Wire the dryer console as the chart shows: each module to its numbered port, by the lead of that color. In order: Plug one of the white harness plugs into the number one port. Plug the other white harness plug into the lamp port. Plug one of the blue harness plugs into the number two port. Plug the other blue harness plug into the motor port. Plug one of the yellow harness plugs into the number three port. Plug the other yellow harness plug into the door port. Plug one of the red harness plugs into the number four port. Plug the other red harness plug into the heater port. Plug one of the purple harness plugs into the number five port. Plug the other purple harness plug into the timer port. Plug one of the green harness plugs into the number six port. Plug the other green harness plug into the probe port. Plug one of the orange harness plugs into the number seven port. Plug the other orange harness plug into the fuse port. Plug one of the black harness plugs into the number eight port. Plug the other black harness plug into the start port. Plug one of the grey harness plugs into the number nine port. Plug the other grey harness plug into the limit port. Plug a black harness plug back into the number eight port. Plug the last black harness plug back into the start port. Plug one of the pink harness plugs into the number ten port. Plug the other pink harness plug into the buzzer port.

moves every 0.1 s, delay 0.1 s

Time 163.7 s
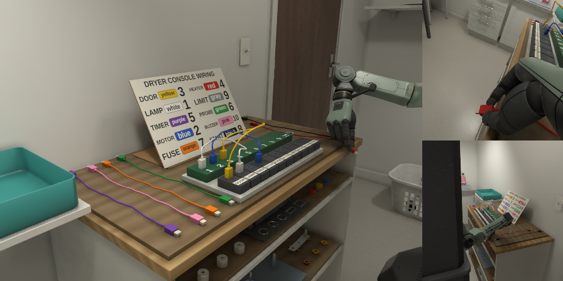C518 R621595534524595481437501423002t519541648i523571650m508553576r487550568e701552540

R509469493501502511500t506533486r500501499
R511463492499505513500
R512458491496509515500
R512454491494513516500
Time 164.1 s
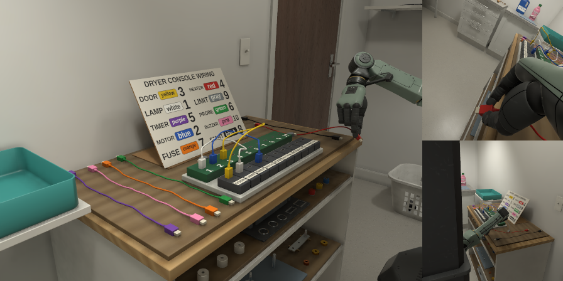C518 R624581531505598481433489426002t519541648i523571650m508554576r486551567e711556537

R511449491490516516500
R511444491487518515500
R510442491484517515500
R510440490481516515500
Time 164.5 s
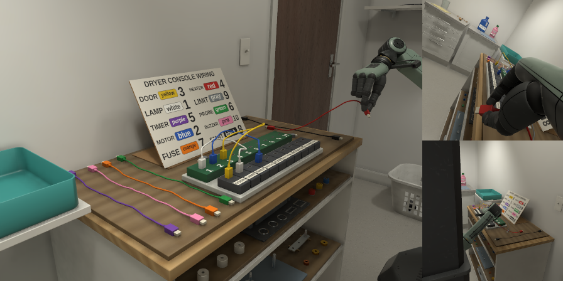C518 R628557527475592469423462448002t519541648i523571650m508554576r487551567e726560531

R510440491479514513500
R510440491478511512500t507533486
R509440491477509512500
R508441491475507511500
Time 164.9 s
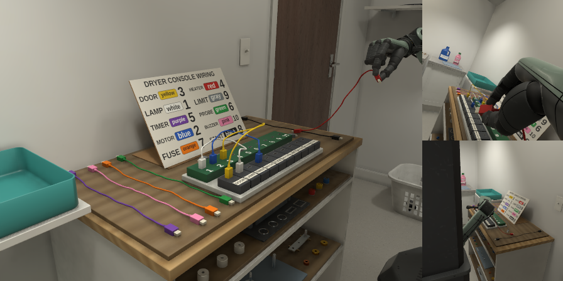C518 R631529522451572451426436479002t520541648i523571650m508554576r486551567e737562526

R508441491474504511500
R508441491474501510500
R506445491474498509500
R505452491473496508500
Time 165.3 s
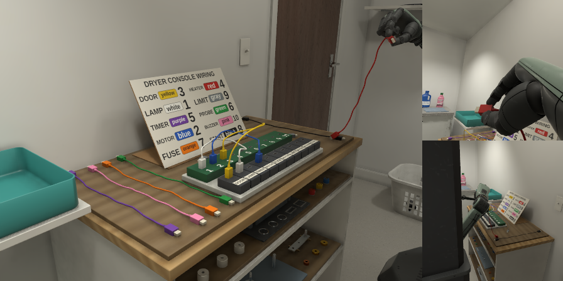C518 R634502517440542432436424509002t520541648i523571650m508554576r487551567e740562524

R503472491474493505500
R500496491475492502500
R497524491476492498500
R495546490477492494500
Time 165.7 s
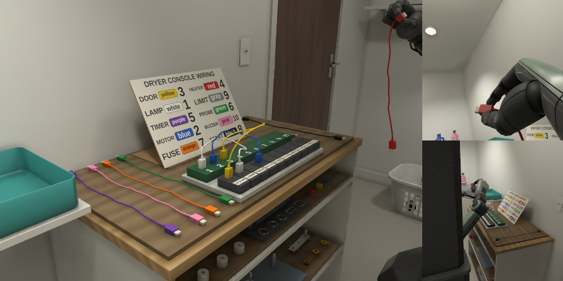C518 R636493512446510416438428531002t521541648i523571650m508554576r487551567e744562522

R495553491480494493500
R496550492484497493500
R497537494489498495500
R498524496493499496500
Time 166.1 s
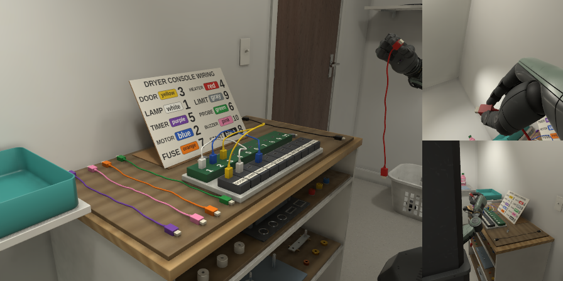C518 R634513508453490412429446544002t521541648i523571650m508554576r487551567e757560518

R499512498
hold
hold
hold
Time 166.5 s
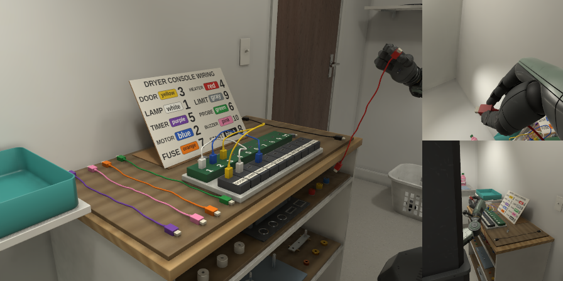C518 R634518507453488412427449546002t521541648i523571650m508554576r487551567e760560517

hold
B502500500
B507500500
B514500500
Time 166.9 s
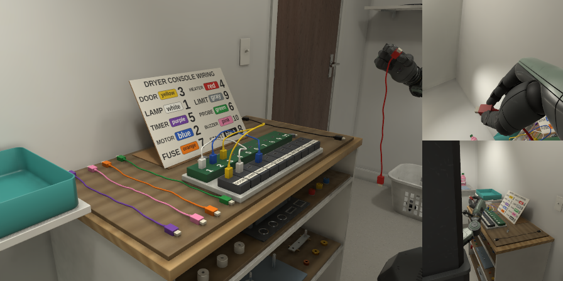C518 R634518507453488412427449546002t521541648i523571650m508554576r487551567e760560517

B521500501
B529500502
B535500502
B540500502
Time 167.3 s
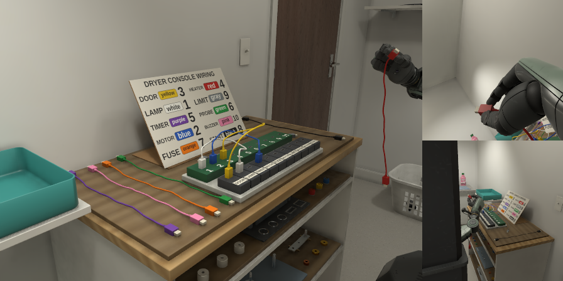C518 R627518499453488412427449546002t521541648i523571650m508554576r487551567e754560510

B545500502
B551500503
B555500503
B558500503
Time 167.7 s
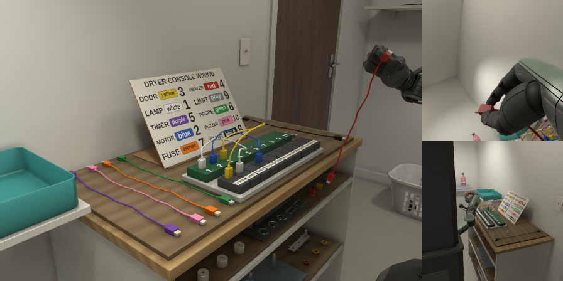C518 R614517482454488412427449545002t521541648i523571650m508554576r487551567e742560495

B560500503
B562500504
B563500504
B563500504
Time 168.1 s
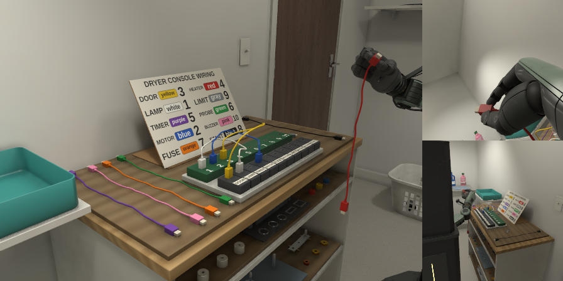C518 R596518460455488412426449544002t521541648i523571650m508554576r487551567e725560475

B562500503
B561500503
B558500503
B555501503
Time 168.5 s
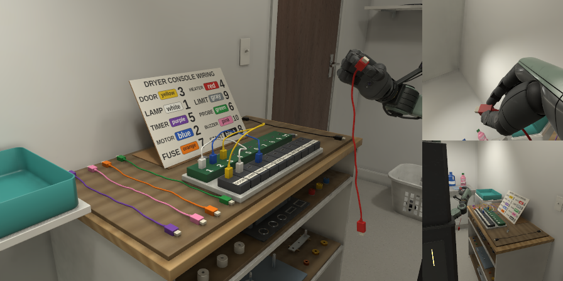C518 R579518437456488411426449544002t521541648i523571650m508554576r487551567e708560454

B551501503
B546500501
B541500500
B535500502
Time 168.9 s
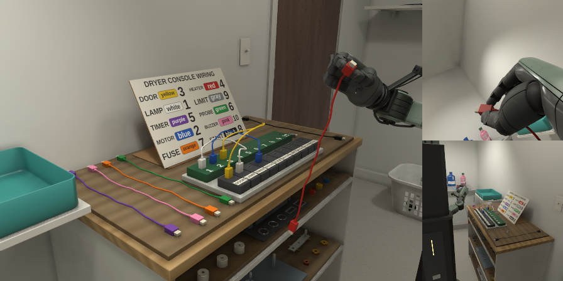C518 R566518419456488411425449543002t521541648i523571650m508554576r487551567e694560436

B528500502
B522500501
B515500500
B508500500
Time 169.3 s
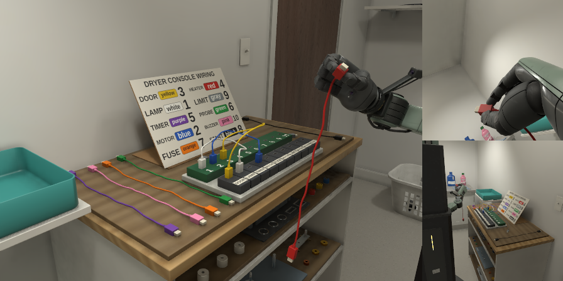C518 R559518410457488411425449543002t521541648i523571650m508554576r487551567e685560426

hold
hold
hold
hold
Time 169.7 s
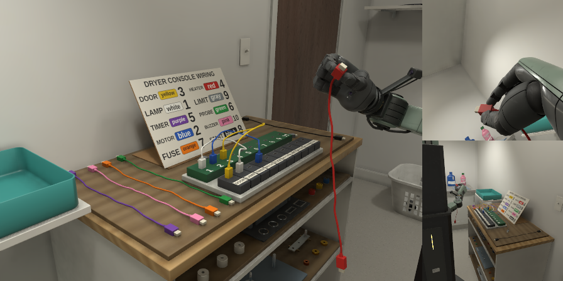C518 R558518409457488411425449543002t521541648i523571650m508554576r487551567e684560424

hold
hold
hold
hold
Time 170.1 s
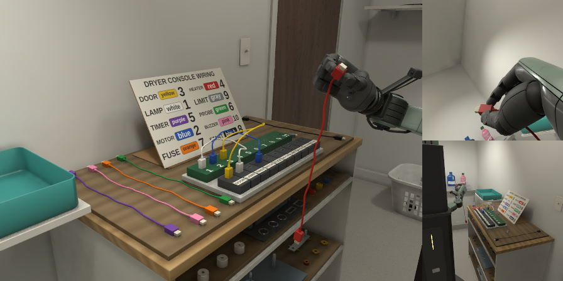C518 R558518409457488411425449543002t521541648i523571650m508554576r487551567e684560424

hold
R502501507502501499500
R504503516504503497500
R507504528506506493500
